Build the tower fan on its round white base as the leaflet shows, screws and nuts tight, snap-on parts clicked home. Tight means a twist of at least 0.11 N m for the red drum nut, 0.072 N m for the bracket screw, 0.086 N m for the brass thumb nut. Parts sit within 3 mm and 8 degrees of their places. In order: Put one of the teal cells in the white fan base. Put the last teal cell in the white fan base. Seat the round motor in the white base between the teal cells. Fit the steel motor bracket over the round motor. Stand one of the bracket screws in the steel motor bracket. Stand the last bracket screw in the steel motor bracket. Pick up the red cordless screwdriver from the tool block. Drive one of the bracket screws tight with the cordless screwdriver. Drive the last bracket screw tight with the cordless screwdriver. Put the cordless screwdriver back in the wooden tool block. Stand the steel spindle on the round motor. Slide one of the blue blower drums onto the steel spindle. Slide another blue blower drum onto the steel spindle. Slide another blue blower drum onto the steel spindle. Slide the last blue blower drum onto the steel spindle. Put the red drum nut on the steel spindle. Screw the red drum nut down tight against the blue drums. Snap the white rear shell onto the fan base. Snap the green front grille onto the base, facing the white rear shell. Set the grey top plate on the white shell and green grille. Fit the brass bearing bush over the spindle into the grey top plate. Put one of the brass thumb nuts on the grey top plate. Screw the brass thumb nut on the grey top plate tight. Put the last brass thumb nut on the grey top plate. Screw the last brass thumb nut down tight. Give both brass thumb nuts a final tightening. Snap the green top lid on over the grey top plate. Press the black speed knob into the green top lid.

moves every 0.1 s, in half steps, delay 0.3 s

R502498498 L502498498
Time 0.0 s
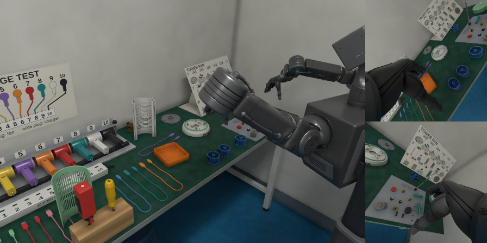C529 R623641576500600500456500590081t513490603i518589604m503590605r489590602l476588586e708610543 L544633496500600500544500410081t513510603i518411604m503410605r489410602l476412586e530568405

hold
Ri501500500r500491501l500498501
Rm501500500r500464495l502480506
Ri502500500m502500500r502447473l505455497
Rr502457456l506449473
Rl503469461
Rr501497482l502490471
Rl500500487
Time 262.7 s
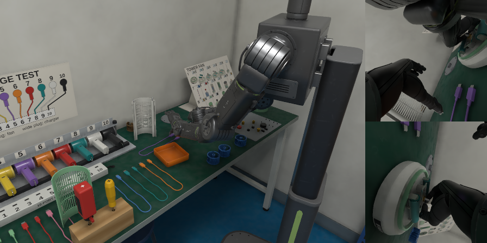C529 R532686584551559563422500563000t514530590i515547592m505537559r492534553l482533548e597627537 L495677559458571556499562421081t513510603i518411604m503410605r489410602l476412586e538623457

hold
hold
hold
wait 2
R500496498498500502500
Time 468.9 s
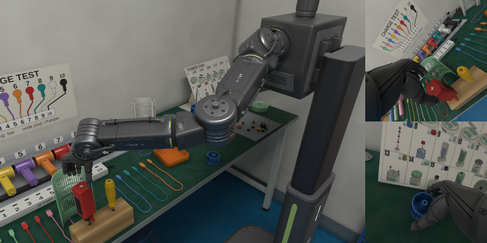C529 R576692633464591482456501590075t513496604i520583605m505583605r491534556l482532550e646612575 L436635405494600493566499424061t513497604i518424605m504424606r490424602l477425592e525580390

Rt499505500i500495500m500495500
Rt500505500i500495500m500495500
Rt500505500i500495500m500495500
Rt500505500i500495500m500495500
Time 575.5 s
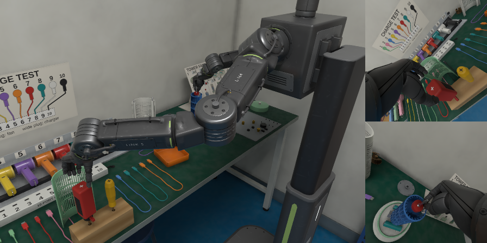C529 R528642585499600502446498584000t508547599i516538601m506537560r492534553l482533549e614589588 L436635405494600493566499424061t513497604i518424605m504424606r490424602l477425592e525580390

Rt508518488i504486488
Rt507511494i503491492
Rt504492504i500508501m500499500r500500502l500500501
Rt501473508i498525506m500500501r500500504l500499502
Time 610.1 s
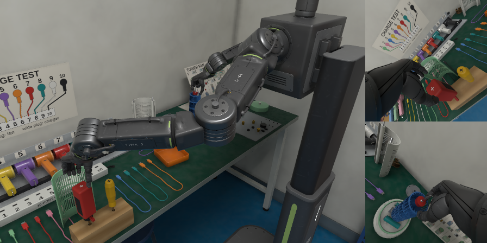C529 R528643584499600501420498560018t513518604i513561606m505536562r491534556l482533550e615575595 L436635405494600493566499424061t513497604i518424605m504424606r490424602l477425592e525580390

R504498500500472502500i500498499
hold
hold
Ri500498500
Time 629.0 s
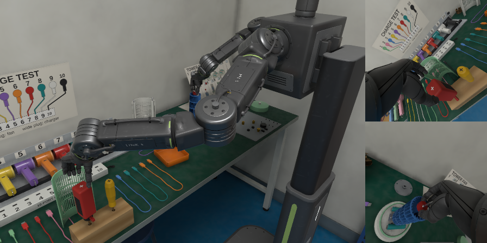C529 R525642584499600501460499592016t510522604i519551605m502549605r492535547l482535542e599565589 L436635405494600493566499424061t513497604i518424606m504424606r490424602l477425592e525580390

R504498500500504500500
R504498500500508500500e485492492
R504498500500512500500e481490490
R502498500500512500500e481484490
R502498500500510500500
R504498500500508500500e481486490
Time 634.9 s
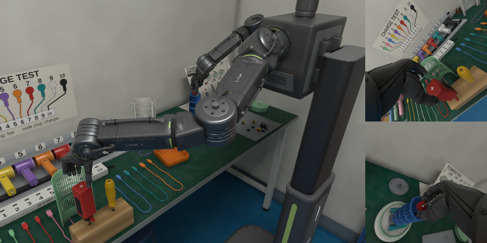C529 R526642584499600501476499597023t513520605i520554606m505556606r492534555l482533550e594562587 L436635405494600493566499424061t513497604i518424605m504424606r490424602l477425592e525580390

Rt500502500i499496499m500499499
Rt501513498i499492498m500496498r500500499l500500499
Rt502523494i498488496m499492496r500500497l501500498
Rt503525492i497487495m499490495
Ri497487495l501500498
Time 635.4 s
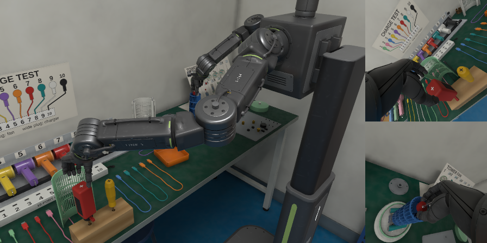C529 R526642584499600501476499597020t512518605i520551606m505551605r492534555l482533550e594562586 L436635405494600493566499424061t513497604i518424606m504424606r490424602l477425592e525580390

Rt503525492i497485495m500488495r500500498l501500498
Rr500500498
Rt503526491i497485494r500500498l500500498
Rr500500498l500500498
Rt504527490i497485494m499488494r500500498
Rt504528490r500500498l500500498
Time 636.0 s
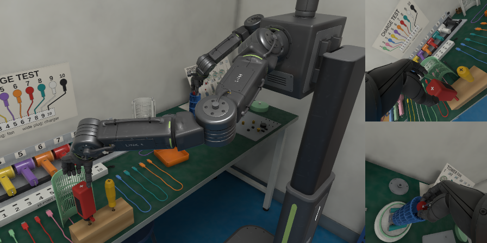C529 R526642584499600501476499597017t512521605i520550606m505550605r492534551l483533547e594562586 L436635405494600493566499424061t513497604i518424605m504424606r490424602l477425592e525580390

Ri497484494r500501498l500501498
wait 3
R504498500500506500500
R504500500502512500500i498484493r500501499l500501499
R504500500500514500500e487500490
R504500500500516500500e480494486
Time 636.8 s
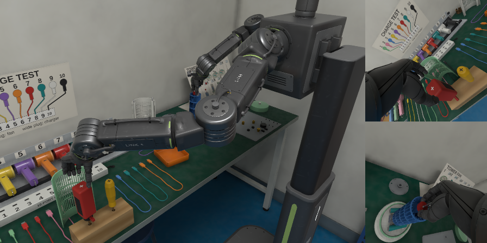C529 R525642584499600501475499597017t511521604i519550606m504550605r492535548l482534543e594562586 L436635405494600493566499424061t513497604i518424605m504424606r490424602l477425592e525580390

R504500500500516500500
R504500500500516500500e480492486
R504500500500516500500
R504498500500516500500e482488486
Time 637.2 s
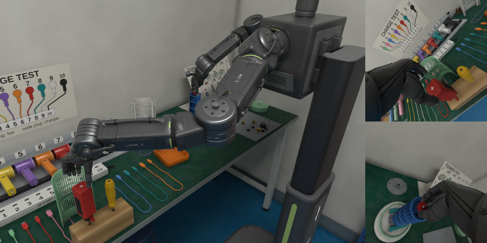C529 R526642584499600501482499598016t510521604i520549606m504550605r492536547l482535543e592562585 L436635405494600493566499424061t513497604i518424605m504424606r490424602l477425592e525580390

R504498500500516500500
R504498500500516500500t508528490r499501500e480488484
R504500500500516500500
R504500500500516500500
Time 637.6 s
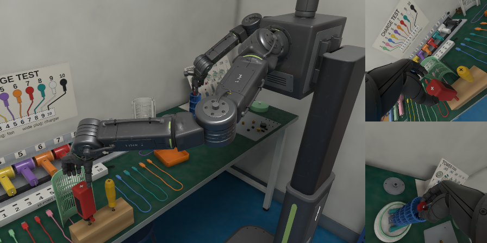C529 R526643584500600501491499600016t509521604i520549606m504550605r492536547l482535543e590561584 L436635405494600493566499424061t513497604i518424605m504424606r490424602l477425592e525580390

R504500500500516500500e486496486
R504498500500516500500
R504498498500516500500t509528490e482492484
R504498500500516500500
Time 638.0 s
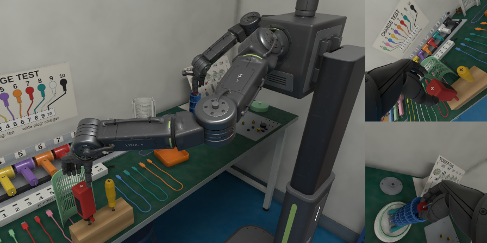C529 R526643584500600501499499600016t509521604i520549606m504550605r491536547l482535543e588559582 L436635405494600493566499424061t513497604i518424606m504424606r490424602l477425592e525580390

R504500500500516500500e480492482
R504500500500516500500
R504498498500516500500t510529489e480496482
R504498500500516500500
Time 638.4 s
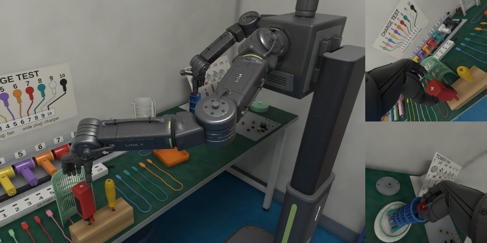C529 R526643584500600501508499600016t509521604i520549606m504550605r491536547l482535543e585558580 L436635405494600493566499424061t513497604i518424605m504424606r490424602l477425592e525580390

hold
Re491498491
hold
hold
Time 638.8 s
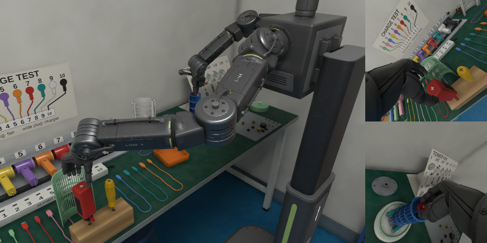C529 R526642584500600501517499599016t510521604i520549606m504550605r491536547l482535543e583557578 L436635405494600493566499424061t513497604i518424606m504424606r490424602l477425592e525580390

hold
hold
hold
hold
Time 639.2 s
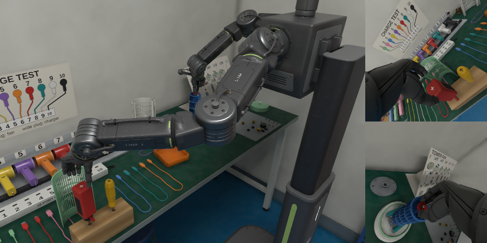C529 R526642584500600501519499598016t511521604i520549606m504550605r491536547l482535543e582557577 L436635405494600493566499424061t513497604i518424605m504424606r490424602l477425592e525579390

hold
hold
hold
hold
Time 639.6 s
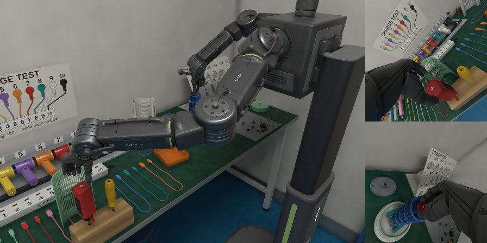C529 R526642584500600501519499598016t511521604i520550606m504550605r491536547l482535543e582557577 L436635405494600493566499424061t513497604i518424605m504424606r490424602l477425592e525579390

hold
Rt504516496i498491497m500493497
Rt500502500i500499500m500499500
Rt500499500i500501500m500501500
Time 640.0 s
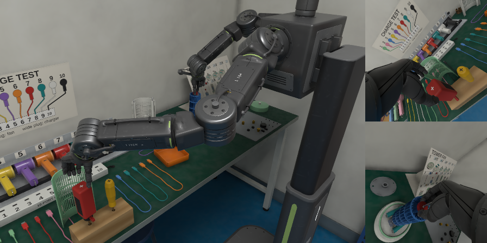C529 R526642584500600501519499598016t512521604i520550606m504550605r491536547l482535543e582557577 L436635405494600493566499424061t513497604i518424606m504424606r490424602l477425592e525579390

R504500498t500499500i500501500m500502500
Rt501499500i500502500m500502500
Rt501498500i500502500m500503500
Rt501494500i500511499m500508500r500500501l500499502
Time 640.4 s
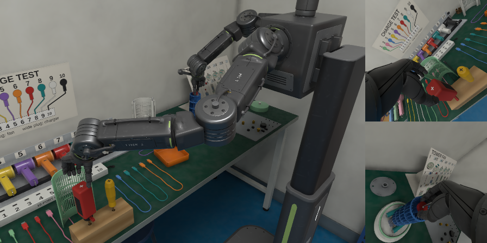C529 R526642584500600501519499598020t511519605i520551606m504552606r491536547l482535543e582557577 L436635405494600493566499424061t513497604i518424605m504424606r490424602l477425592e525579390

Rt501493500i499513499m501510500r500498505l500499504
Ri500510499r500499503
Rt501494500i500506500m501506500r500499505
Rt500498500i500501500m501504500r500500503l501499503
Rt500501500i500499500r500500502
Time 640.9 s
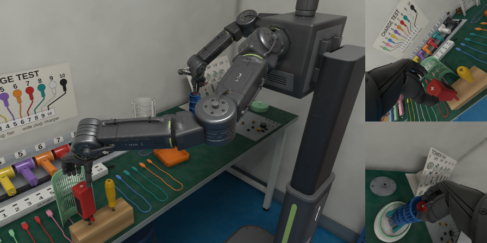C529 R526642584500600501519499598030t512516605i520560606m504559605r491536549l482534544e582557577 L436635405494600493566499424061t513497604i518424605m504424606r490424602l477425592e525579390

Rt500504500m501502500r500500502l501499502
Rt500506500i500498500m500498500r500499502l500500502
Rt500511499i500496500m500495499r500499500l500501500
Rt501514497i499495499m500493498r500500498l501500498
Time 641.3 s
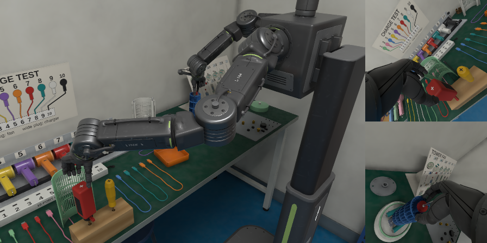C529 R526643584500600501519499598040t513512605i520564605m505565605r491535554l482533549e582557577 L436635405494600493566499424061t513497604i518424605m504424606r490424602l477425592e525579390

Rt500501499i500501500m500501500r500500501l500500501
hold
Rt500499500l500500501
hold
hold
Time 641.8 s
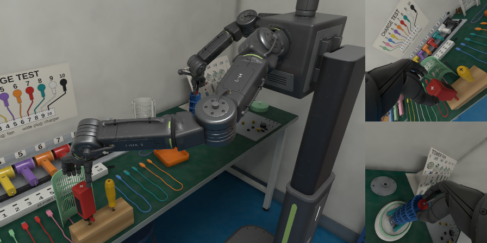C529 R526643583500600501519499598031t513516604i519560605m505560604r491534554l482533548e582557577 L436635405494600493566499424061t513497604i518424605m504424606r490424602l477425592e525579390

Rt501503500
Rt501504500
hold
Rt500504500
Rt500505500
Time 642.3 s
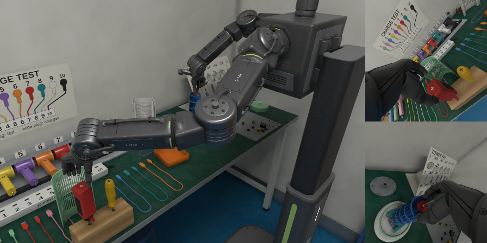C529 R526643584500600501519499598038t513513604i520563605m505563605r491534556l482533550e582557577 L436635405494600493566499424061t513497604i518424606m504424606r490424602l477425592e525579390

Rt500503500
R504496502t500507500i500497500m500498500r500500499
R504494502t501511498i500495499m500495499r500500497l500501498
R502494502500486500500t501516497i499493499m500494498l501500498
R502494502500472500500t500502499i500502500m500501500r500500501l500500501
R504496502502458500500t500499500m500504501r500500502
R504498500500452500500
R502500498500450500500
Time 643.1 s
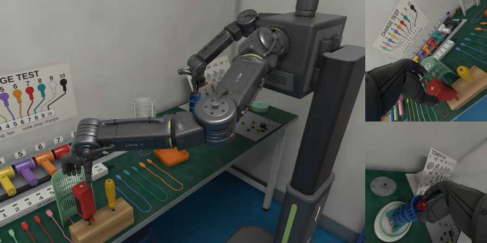C529 R526642584500600501518499598030t512517604i520559605m505559604r491534553l482533548e583556577 L436635405494600493566499424061t513497604i518424605m504424606r490424602l477425592e525579390

R502498498500450500500e527496525
R502498498500448500500e538510533 Le500504502
R502498498500448500500e550524540
R502498500500450502500e550528538
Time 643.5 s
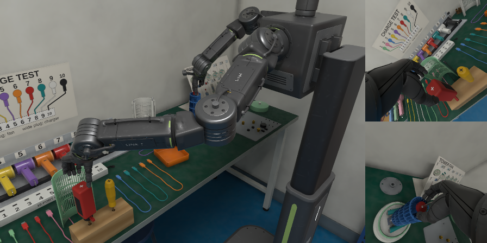C529 R526642584500600501493499600034t512516604i520562605m505563605r491534555l482533550e586554580 L436635405494600493566499424061t513497604i518424605m504424606r490424602l477425592e525579390

R502498500500450502500
R502500500500450502500
R502500498500452502500
R502500500500464500500
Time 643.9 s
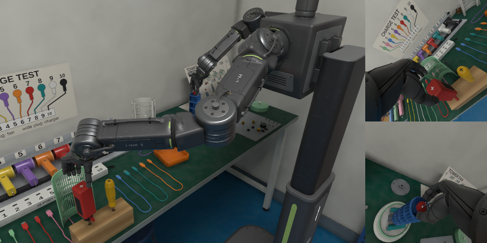C529 R525642584500600502465499594034t512516604i520563605m505563605r491534555l482533550e593556586 L436635405494600493565499424061t513497604i518424605m504424606r490424602l477425592e525580390

R504502500
R504502500
hold
hold
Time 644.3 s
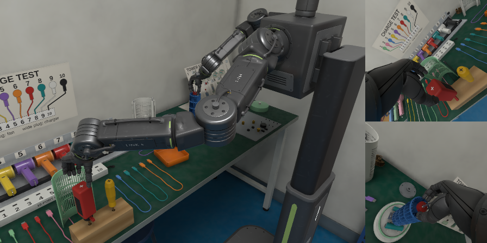C529 R525642584499600501442498581034t512516604i520563605m505563605r491534555l482533550e598556590 L436635405494600493566499424061t513497604i518424605m504424606r490424602l477425592e525580390

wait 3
Rt500502500i500499500m500498500
Rt500505500i500496500m500495500
Rt500505500
Rt500504500i500496500m500495500
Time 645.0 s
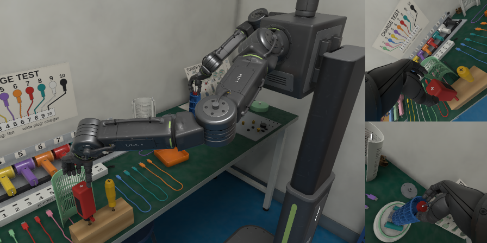C529 R525642584499600501439499579034t512516604i520563605m505563605r491534555l482533550e598556590 L436635405494600493566499424061t513497604i518424605m504424606r490424602l477425592e525580390

Rt500499500i500496500m500495500
Ri500496500m500495500
Ri500496500m500495500
Ri500496500m500495500
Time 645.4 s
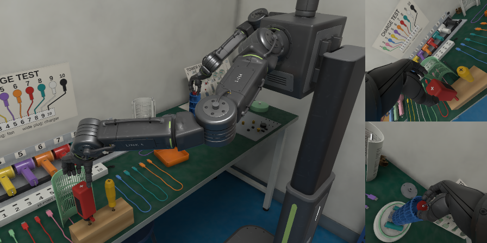C529 R525642584499600501439499579025t513520605i520558605m505557605r491534555l482533550e598556590 L436635405494600493566499424061t513497604i518424605m504424606r490424602l477425592e525580390

Ri500496500m500495500
Ri500496500m500501500
Ri500496500
Rt500503500i500499500m500498499
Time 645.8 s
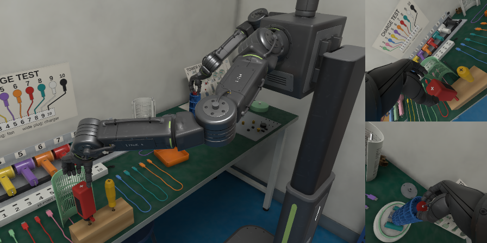C529 R525642584499600501439499579022t512518605i520553605m505552606r491534555l482533550e598556590 L436635405494600493566499424061t513497604i518424605m504424606r490424602l477425592e525580390

Rt501511498i499496499m500493498r500500499l501500499
Rt501517496i499493497m499490497r500500497l501500498
Rt501515496m499493497
Rt501517496i499492497m499492497l501500498
Rt501519495i498491497m500491496r500500498l501500498
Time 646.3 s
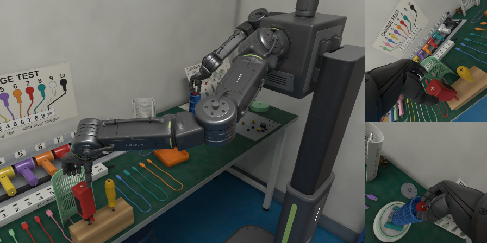C529 R525642584499600501439499579020t513519605i520551606m506551605r491534555l482533550e598556590 L436635405494600493566499424061t513497604i518424606m504424606r490424602l477425592e525580390

Rr500500498
Rr500500498l500500498
Rr500500498l500500498
hold
Rr500501498l500501498
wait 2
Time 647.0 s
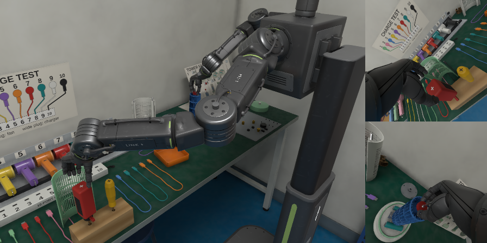C529 R525642584499600501439499579018t513520604i520551605m505550605r492534550l482533545e598556590 L436635405494600493566499424061t513497604i518424606m504424606r490424602l477425592e525580390

R502498500498504502500r500501499l500501499
R504498500498510502500
R504498500498514502500
R504498500500516502500
R502498500500516500500r500501499
R504500500500516500500e485498490
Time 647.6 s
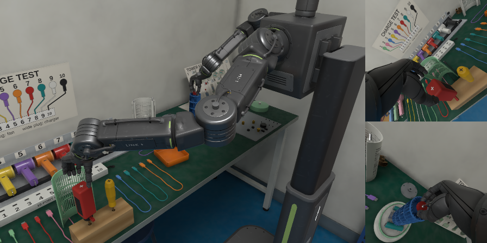C529 R525642584499600501441499580018t513520604i520551605m505550605r492535548l482535543e598557590 L436635405494600493566499424061t513497604i518424605m504424606r490424602l477425592e525580390

R504500500500518500500
R504498500500518500500
R504498500500518500500
R504498500500516500500
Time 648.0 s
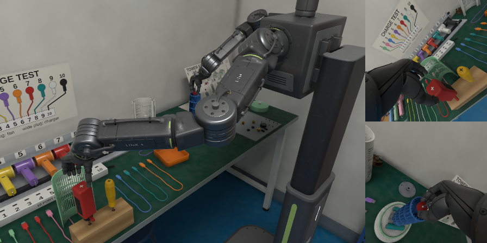C529 R525642584499600500448499585018t511520604i520550605m505550605r492536547l482535543e597557589 L436635405494600493566499424061t513497604i518424605m504424606r490424602l477425592e525580390

R504498500500512500500t505520494m499490495
Rt506523493i498491496m499488494
Rt507525492i498489496m499487494
Rt507526490i498489495m499487493
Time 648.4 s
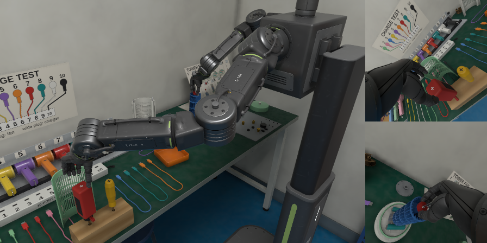C529 R525642584499600500457499590017t510520604i520550605m505551605r492536547l482535543e596557588 L436635405494600493566499424061t513497604i518424605m504424606r490424602l477425592e525580390

hold
Rt507526491
hold
hold
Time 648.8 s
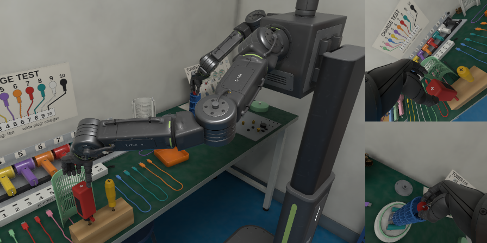C529 R525642584499600500459499591016t510521604i520550605m504550605r492536547l482535543e595558588 L436635405494600493566499424061t513497604i518424605m504424606r490424602l477425592e525580390

R504498500500506500500
R504498500500510500500
R504498500500514500500
R504498500500514500500
R502498500500516502500
R504498500500516502500t509526491i498488495
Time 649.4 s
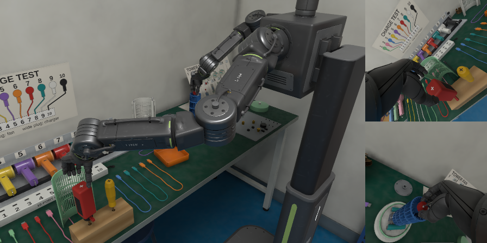C529 R525642584499600500461499592016t510521604i520550605m503550605r492536547l482535543e595558588 L436635405494600493566499424061t513497604i518424605m504424606r490424602l477425592e525580390

R504498500500516500500
R504498498500516500500
R504498498500516500500
R504498500500514500500
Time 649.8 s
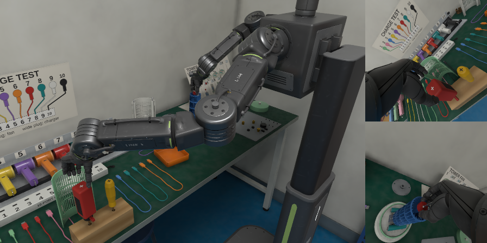C529 R525642584499600500469499595016t509521604i520550604m503550605r492536547l482535543e594559587 L436635405494600493566499424061t513497604i518424606m504424606r490424602l477425592e525580390

R504498500500510500500
hold
hold
hold
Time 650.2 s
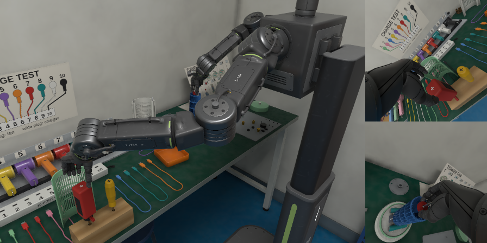C529 R526642584499600500477499597016t510521604i520550605m503550605r492536547l482535543e593560586 L436635405494600493566499424061t513497604i518424605m504424606r490424602l477425592e525580390

hold
R502498500500506500500t510526491i497487495m501487494
R504498500500510500500
R504498498500512500500
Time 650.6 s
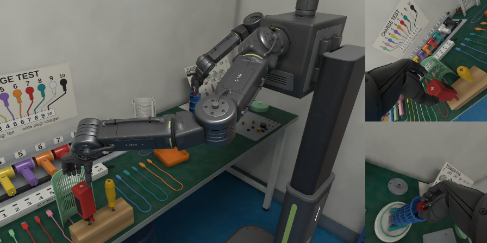C529 R526642584499600500479499598016t510521604i520550605m503550605r492536547l482535543e592560586 L436635405494600493566499424061t513497604i518424605m504424606r490424602l477425592e525580390

R504498500502512500500
R502498500502512500500
R502498500500514500500
R504498498500514500500e489494491
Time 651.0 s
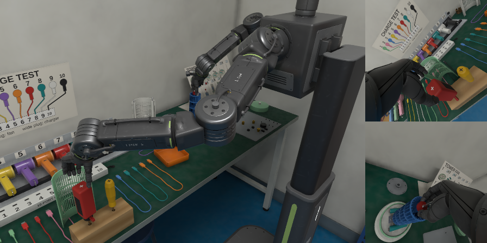C529 R526642584499600500482499598017t512521604i520550605m505550605r492536547l482535543e592561585 L436635405494600493566499424061t513497604i518424605m504424606r490424602l477425592e525580390

R504498498500512502500
R504498500500508502500
R502498500500506500500
hold
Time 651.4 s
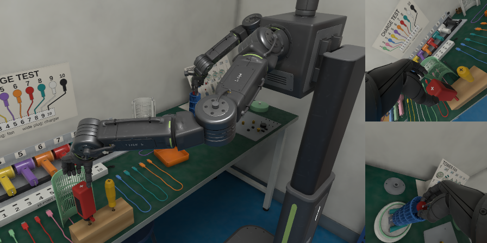C529 R526642584499600501489499599017t512521604i520550605m505550605r492536547l482535543e591561584 L436635405494600493566499424061t513497604i518424605m504424606r490424602l477425592e525580390

hold
hold
hold
hold
